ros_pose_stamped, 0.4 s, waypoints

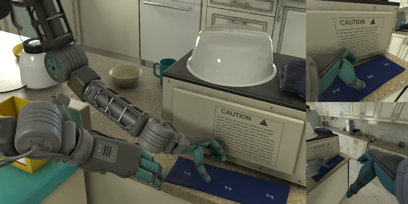R 559 -50 1181, -6 49 -87, 95 30 11, 96, tips 15 -12 123, 21 106 124, 4 106 125, -13 107 122. L 610 302 961, 55 9 -83, -9 -98 -17, 71, tips 15 -4 125, 21 -90 125, 4 -90 125, -12 -91 122. Camera 903 -564 1699, -43 75 -50, 87 50 0
right_pose: {position: {x: 0.5588, y: -0.0497, z: 1.1815}, orientation: {x: -0.561, y: -0.789, z: -0.187, w: 0.169}}
right_gripper: {position: 0.0960}
right_thumb: {thumb_x: 0.0149, thumb_y: -0.0120, thumb_z: 0.1231}
right_index: {index_x: 0.0211, index_y: 0.1056, index_z: 0.1242}
right_middle: {middle_x: 0.0039, middle_y: 0.1063, middle_z: 0.1253}
right_ring: {ring_x: -0.0126, ring_y: 0.1067, ring_z: 0.1216}
left_pose: {position: {x: 0.6098, y: 0.3024, z: 0.9614}, orientation: {x: -0.955, y: 0.065, z: -0.282, w: 0.068}}
left_gripper: {position: 0.0713}
left_thumb: {thumb_x: 0.0152, thumb_y: -0.0038, thumb_z: 0.1246}
left_index: {index_x: 0.0211, index_y: -0.0899, index_z: 0.1251}
left_middle: {middle_x: 0.0040, middle_y: -0.0902, middle_z: 0.1252}
left_ring: {ring_x: -0.0125, ring_y: -0.0909, ring_z: 0.1216}

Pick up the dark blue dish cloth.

right_pose: {position: {x: 0.5587, y: -0.0498, z: 1.1816}, orientation: {x: -0.561, y: -0.789, z: -0.187, w: 0.170}}
left_pose: {position: {x: 0.6116, y: 0.3030, z: 0.9586}, orientation: {x: -0.955, y: 0.061, z: -0.282, w: 0.068}}
left_gripper: {position: 0.0714}
left_thumb: {thumb_x: 0.0153, thumb_y: -0.0035, thumb_z: 0.1246}
left_index: {index_x: 0.0210, index_y: -0.0900, index_z: 0.1259}
left_middle: {middle_x: 0.0041, middle_y: -0.0904, middle_z: 0.1252}
left_ring: {ring_x: -0.0125, ring_y: -0.0908, ring_z: 0.1216}
